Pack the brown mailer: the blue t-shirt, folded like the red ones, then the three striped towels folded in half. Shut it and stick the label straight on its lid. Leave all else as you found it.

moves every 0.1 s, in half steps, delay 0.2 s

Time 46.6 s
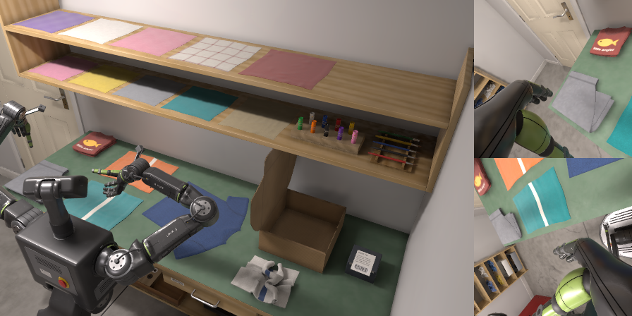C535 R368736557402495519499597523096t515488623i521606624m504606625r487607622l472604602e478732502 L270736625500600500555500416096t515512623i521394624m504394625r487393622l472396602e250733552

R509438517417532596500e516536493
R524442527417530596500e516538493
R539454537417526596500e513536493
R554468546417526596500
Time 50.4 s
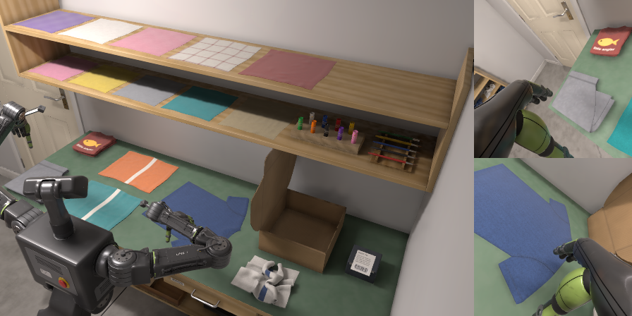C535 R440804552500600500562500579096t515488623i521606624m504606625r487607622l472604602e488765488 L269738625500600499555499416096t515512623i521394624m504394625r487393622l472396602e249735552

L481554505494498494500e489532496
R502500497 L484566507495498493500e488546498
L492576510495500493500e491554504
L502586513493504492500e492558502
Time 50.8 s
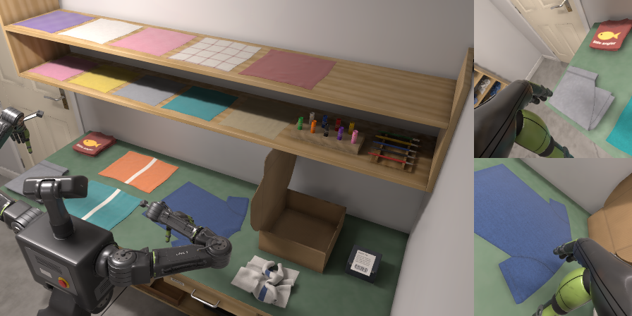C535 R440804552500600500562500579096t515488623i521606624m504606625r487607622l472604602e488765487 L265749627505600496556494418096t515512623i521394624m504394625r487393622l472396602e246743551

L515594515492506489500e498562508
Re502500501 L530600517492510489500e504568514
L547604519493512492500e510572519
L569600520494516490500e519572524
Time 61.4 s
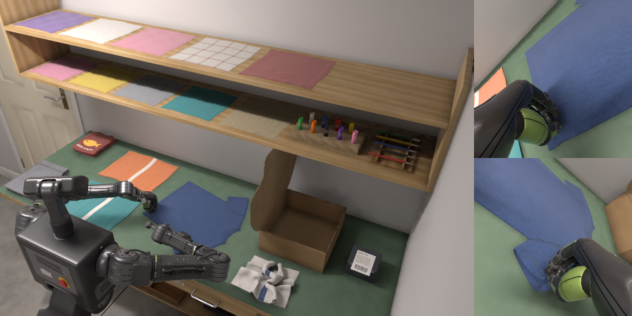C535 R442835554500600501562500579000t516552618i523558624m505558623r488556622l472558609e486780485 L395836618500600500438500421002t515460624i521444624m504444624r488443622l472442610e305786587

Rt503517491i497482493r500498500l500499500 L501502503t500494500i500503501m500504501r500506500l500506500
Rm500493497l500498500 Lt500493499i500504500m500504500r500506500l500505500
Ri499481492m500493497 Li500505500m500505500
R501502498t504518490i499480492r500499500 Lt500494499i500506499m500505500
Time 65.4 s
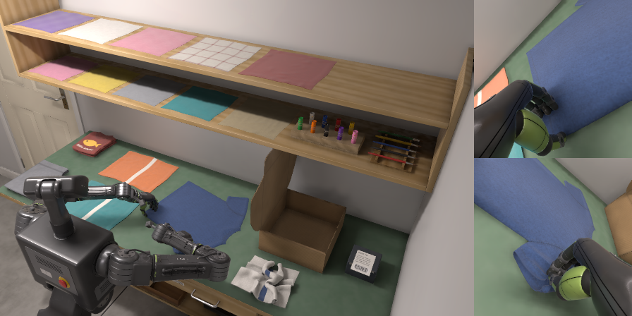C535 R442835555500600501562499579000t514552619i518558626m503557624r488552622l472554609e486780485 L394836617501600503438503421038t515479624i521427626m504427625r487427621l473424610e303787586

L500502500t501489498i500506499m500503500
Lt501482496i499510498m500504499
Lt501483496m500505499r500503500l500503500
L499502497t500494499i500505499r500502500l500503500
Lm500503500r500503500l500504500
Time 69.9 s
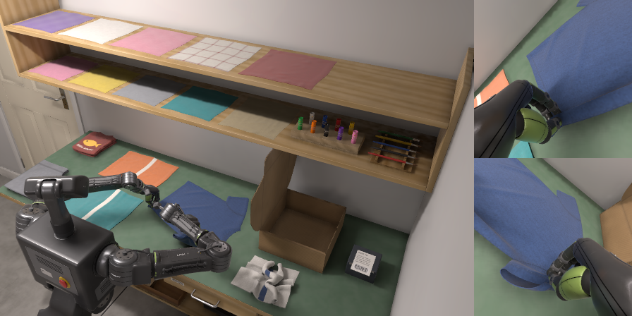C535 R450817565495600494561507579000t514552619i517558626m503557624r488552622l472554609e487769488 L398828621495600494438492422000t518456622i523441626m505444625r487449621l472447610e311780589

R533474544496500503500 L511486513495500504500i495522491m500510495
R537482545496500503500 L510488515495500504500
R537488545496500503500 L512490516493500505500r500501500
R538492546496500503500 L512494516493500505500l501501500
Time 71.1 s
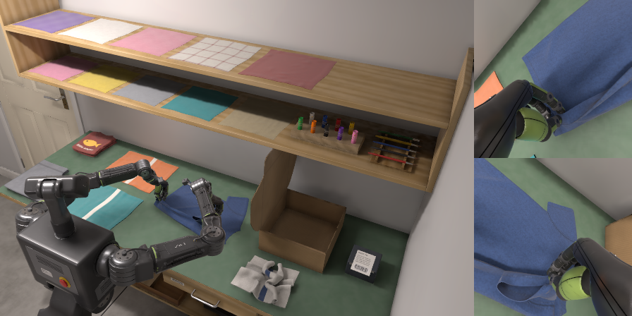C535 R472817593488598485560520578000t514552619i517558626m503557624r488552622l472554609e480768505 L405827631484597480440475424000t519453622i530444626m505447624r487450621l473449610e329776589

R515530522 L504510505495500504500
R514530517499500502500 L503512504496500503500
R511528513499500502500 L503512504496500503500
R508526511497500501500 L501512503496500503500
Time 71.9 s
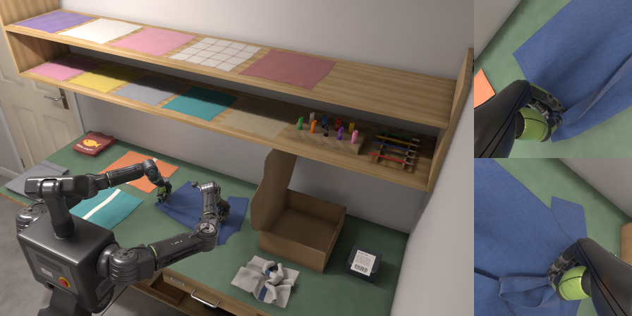C535 R478830600484597480560525576000t514552619i517558626m503557624r488552622l472554609e473773513 L407832633479594474442466426000t519453622i530444626m505447624r487450621l473449610e339776587

hold
hold
hold
hold
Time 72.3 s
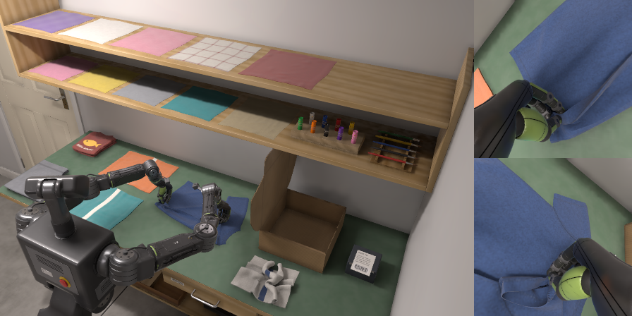C535 R478832601484597480559526576000t514552619i517558626m503557624r488552622l472554609e472774513 L407833633478594473442466426000t519453622i530444626m505447624r487450621l473449610e340776586

Rt505519490m501492497 Li489519492
R500498500t503508496i503486494m501498498r499505500l500505500 L498496499t499485492i490513495m499501499r500494501l498495500
Rt502486503i503503499m501508500r499514501l498513501 Lt498508500i494498498m499489501r500489501l497486501
R498496499t501471505i501514500m501513500r500519500l499518500 Lt498526503i501488498m500481502r499477501l499480500
Rt500467505i501516500m500516501r501513499l501516500 Lt497529503i500486498m500481501r500482500
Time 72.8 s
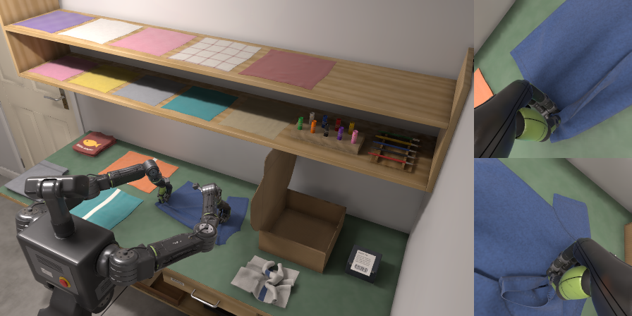C535 R478832601484597480559526576000t515550619i520558625m504558624r487557622l472559610e472774514 L407833633478594473442466426000t518453621i521440627m504445624r487445622l471444610e340776586

Rt499478503i501513501m500511501r501509499l502508499 Lt498524502i499486499m500486500r501489499
Rr500505500l501505499 Lt499509500i500495500m500495500r501495499l501494499
Rt500499500m500501500 Lt500501500m500499500
Rl500502500
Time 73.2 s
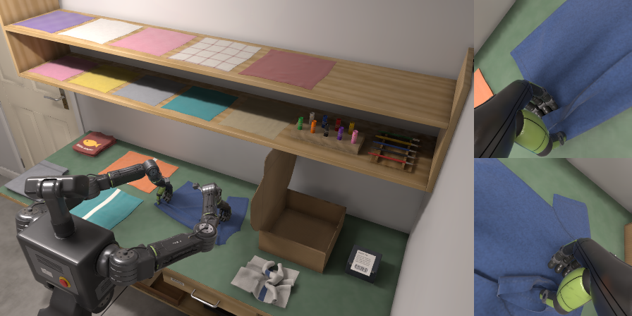C535 R478832601484597480559526576038t515520624i521573626m504574625r488572621l472574609e472774514 L407833633478594473442466426041t515481624i521426625m504425625r488428622l472427610e340776586

L498498499m500501500
hold
hold
R498496499 L499496497
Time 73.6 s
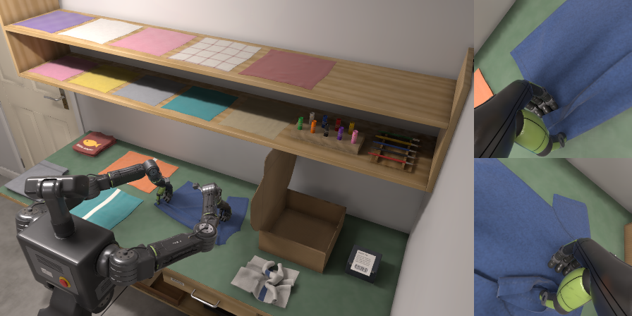C535 R478832601484597480559526576038t515521624i521574626m504574625r487574622l472576609e472774514 L407833633478594473442466426038t515480624i521426625m504426625r488426621l472425609e340776586

R500496500 L498496499
R499496502 L500496500
hold
R498496499 L498496499
R500496500 L497496501
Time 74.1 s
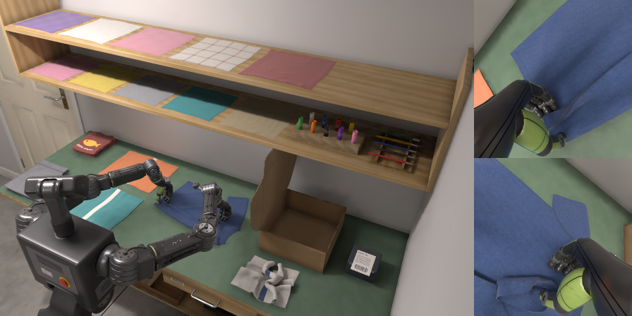C535 R478832601484597480559526576038t515521624i521574626m504574625r487574622l472576609e472774514 L408833634478594473442466426038t515480624i521426625m504426625r488426621l472425609e341776586

hold
R498496499
R500496500 L499498497
L500496500
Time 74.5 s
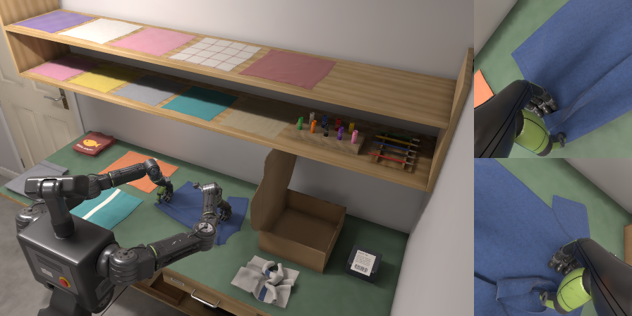C535 R478832602484597480559526576038t515521624i521574626m504574625r487574622l472576609e472774514 L408832634478594473442466426038t515480624i521426625m504426625r488426621l472425609e341775586

R498496499
hold
hold
hold
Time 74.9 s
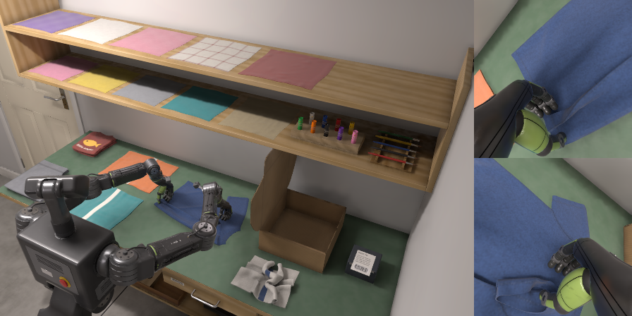C535 R479831602484597480559526576038t515521624i521574626m504574625r487574622l472576609e472773515 L408832634478594473442466426038t515480624i521426625m504426625r488426621l472425609e342775586

hold
R498496499501500498500 L497498496503500499500
R498496499505500496500 L497498496505500496500
R500496500509500491500e508496493 L497498498509500491500
R501498503513500489500 L496496500513500489500
R499496506516500488500 L498496499517500486500
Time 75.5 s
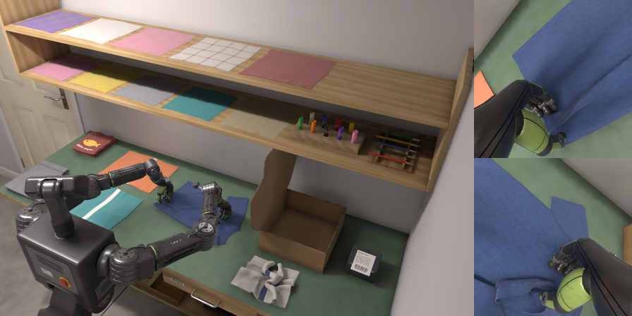C535 R479831602486597482560523577038t515521624i521574626m504574625r487574622l472576609e473773513 L408832634480595476441469425038t515480624i521426625m504426625r488426621l472425609e338776587

R501498507519500486500 L500496500519500483500
R501498510519500486500 L501498503519500483500e462510506
R503498511517500486500 L504498505519498483500
R506498515512500491500 L506496506518500485500
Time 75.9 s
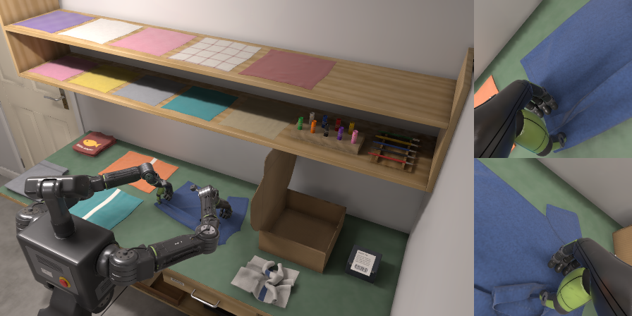C535 R480831604495600495562507579038t515521624i521574626m504574625r487574622l472576609e475774509 L409832635490599488439485423038t515480624i521426625m504426625r488426621l472425609e329779588

R508498518508500493500 L505498507516500488500
R511498522506500494500 L508498511512500491500
R513498526505500496500 L514498517508500493500
R516498525507500495500 L518498521506500494500
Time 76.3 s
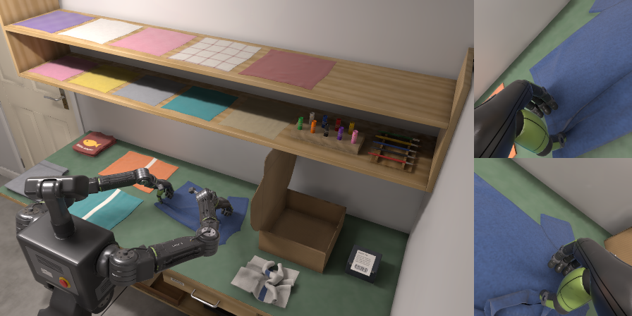C535 R482831609502600503562496579038t515521624i521574626m504574625r487574622l472576609e474775511 L411832637500600501438501422038t515480624i521426625m504426625r488426621l472425609e325781588

R515496527507500495500 L520498522506500494500
R514496524507500495500 L520496522507500495500
R512496523507500495500 L519496524508500493500
R512498516505500496500 L516496520508500493500
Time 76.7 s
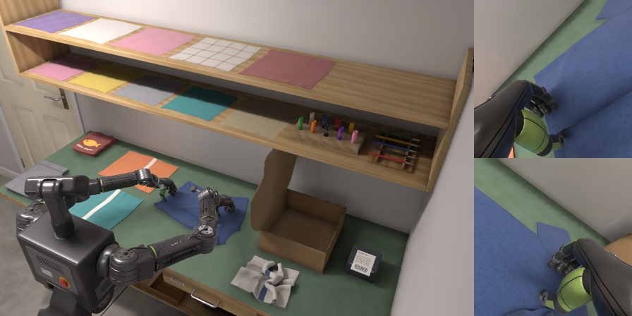C535 R486831615505600507562491578038t515521624i521574626m504574625r487574622l472576609e471776515 L415832643504600506438507422038t515480624i521426625m504426625r488426621l472425609e329782587

R508494514505500496500 L512498516506500494500
R509488509 L511492513
R507482508 L509486509
R508474507 L507474508
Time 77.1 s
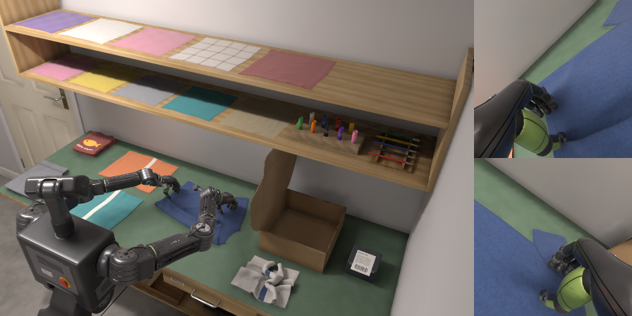C535 R488831619508599511561486578038t515521624i521574626m504574625r487574622l472576609e469776517 L419832648508599510438513422038t515480624i521426625m504426625r488426621l472425609e333782587

R507468504 L505468507
R506468501 L504468505
R505470498e500482504 L503472502
R504478497 L502476501
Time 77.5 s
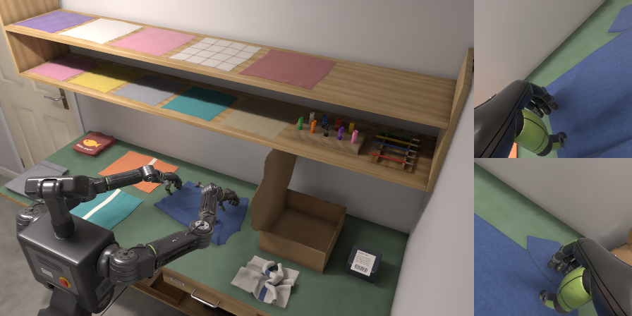C535 R490826621508599511561486578038t515521624i521574626m504574625r487574622l472576609e468773518 L420827650509599511438514422038t515480624i521426625m504426625r488426621l472425609e336779587

R501484498 L498484499
L497492498
hold
hold
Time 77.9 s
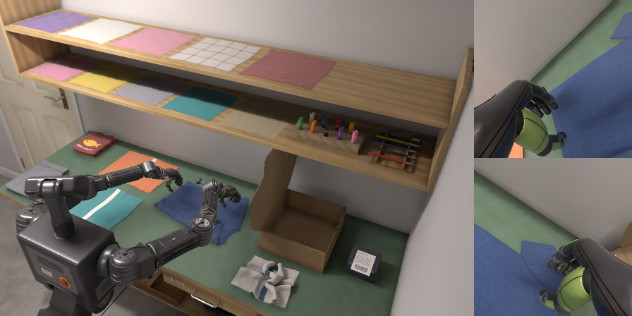C535 R491822621508599511561486578038t515521624i521574626m504574625r487574622l472576609e469771518 L421823650509599511438514422038t515480624i521426625m504426625r488426621l472425609e336777587

hold
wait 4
R491496491
R484496484499500502500
R472498473495500504500
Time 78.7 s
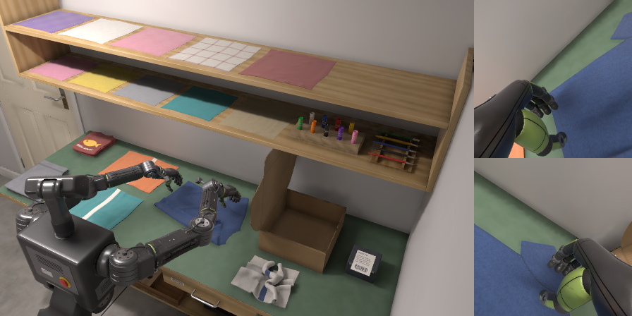C535 R491822621508599511561486578038t515521624i521574626m504574625r487574622l472576609e470771518 L421823650509599511438514422038t515480624i521426625m504426625r488426621l472425609e336777587

R460498462493500505500
R450498454493500505500
R447500448493500505500
R444500444492500507500e521498470
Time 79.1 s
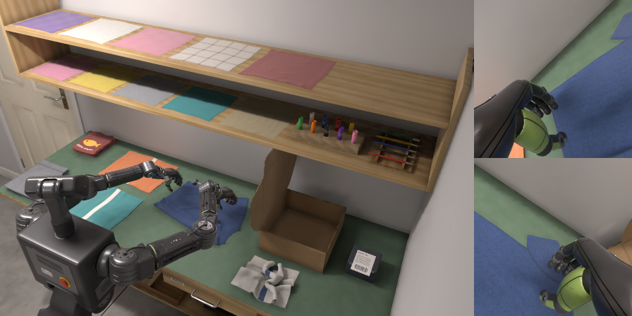C535 R484822614506600508562490578038t515521624i521574626m504574625r487574622l472576609e474772512 L421823650509599511438514422038t515480624i521426625m504426625r488426621l472425609e336777587

R444502444491500509500e518494476
R444504444488500509500
R443506441485500510500
R444510439483500514500
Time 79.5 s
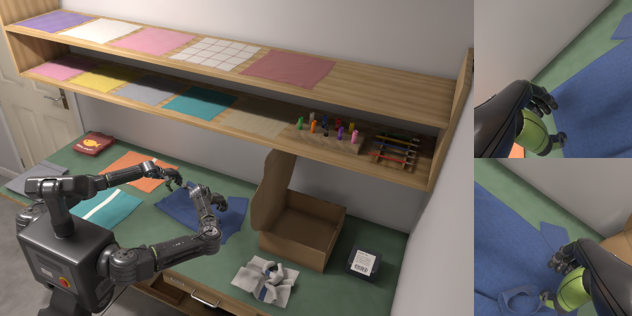C535 R473823602501600502562498579038t515521624i521574626m504574625r487574622l472576609e479771506 L421823650509599511438514422038t515480624i521426625m504426625r488426621l472425609e336777587

R448518441483500514500
R457524458484500512500
R471526477488500509500
R484526491
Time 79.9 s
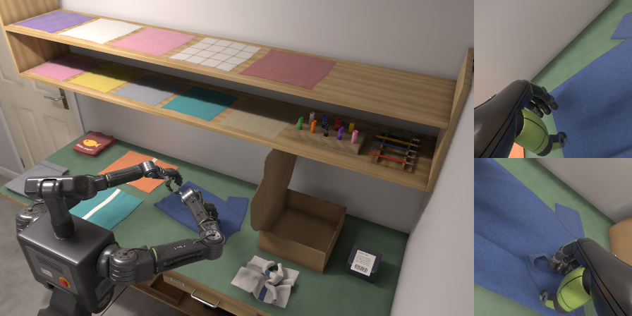C535 R461826589492599491561512578038t515521624i521574626m504574625r487574622l472576609e480773502 L421823650509599511438514422038t515480624i521426625m504426625r488426621l472425609e336777587

R493522496
R497510501
R502502505
R504498514e494490515
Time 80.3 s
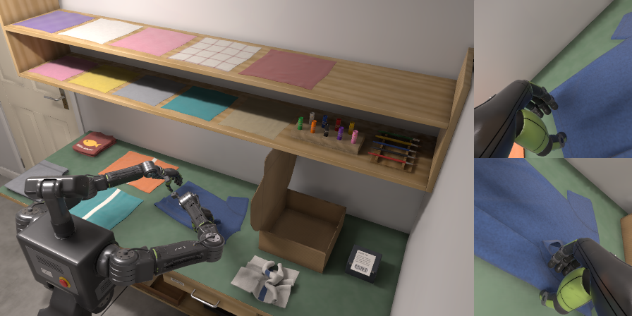C535 R459832588489599487561517577038t515521624i521574626m504574625r487574622l472576609e479775503 L421823650509599511438514422038t515480624i521426625m504426625r488426621l472425609e336777587

R509498521e491490520
R513496526e488496521
R513498526e487502520
R512496527
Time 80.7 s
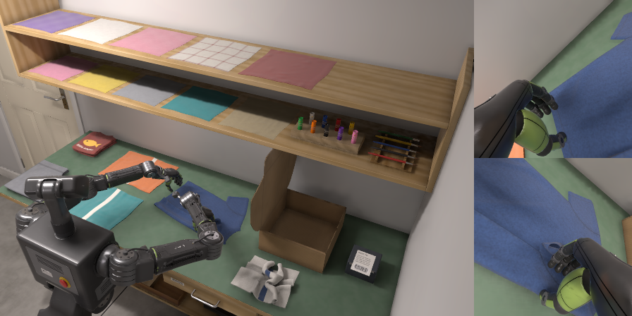C535 R460832591489599487561517577038t515521624i521574626m504574625r487574622l472576609e478774506 L421823650509599511438514422038t515480624i521426625m504426625r488426621l472425609e336777587

R515498527
R514496528
R513498526500500500500
R513498526
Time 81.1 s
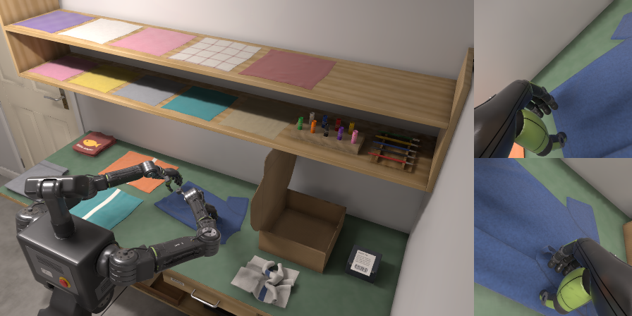C535 R464832598489598487561517577038t515521624i521574626m504574625r487574622l472576609e475774510 L421823650509599511438514422038t515480624i521426625m504426625r488426621l472425609e336777587

R514496524
R512496523
R512498523
R512498523
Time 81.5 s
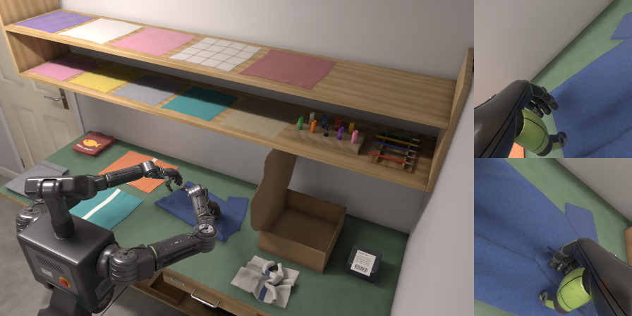C535 R467832603489598486561518577038t515521624i521573626m504574625r487574622l472576609e472774515 L421823650509599511438514422038t515480624i521426625m504426625r488426621l472425609e336777587

R512496523
R512496523
R512498523
R512498520
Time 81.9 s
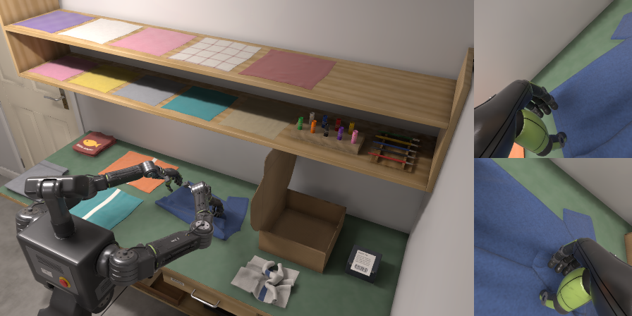C535 R470832609489598486561518577038t515521624i521573626m504573625r487574622l472576609e467774519 L421823650509599511438514422038t515480624i521426625m504426625r488426621l472425609e336777587

R514498517504500497500
R516494513508500493500
R521492512512500491500
R523488508513500489500
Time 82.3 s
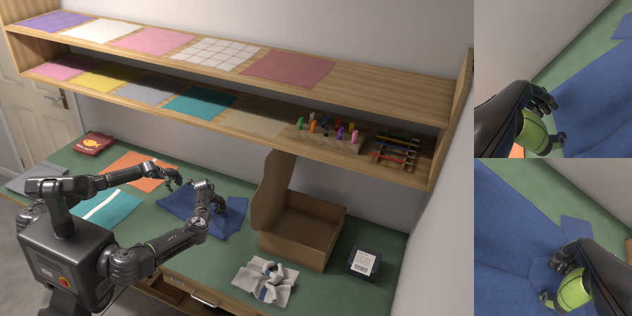C535 R473832614490599488561516578038t515521624i521573626m504573625r487574622l472576609e464773522 L421823651509599511438514422038t515480624i521426625m504426625r488426621l472425609e336777587

R525488505513500489500
R525486505512500491500
R523484504508500493500
R521482503
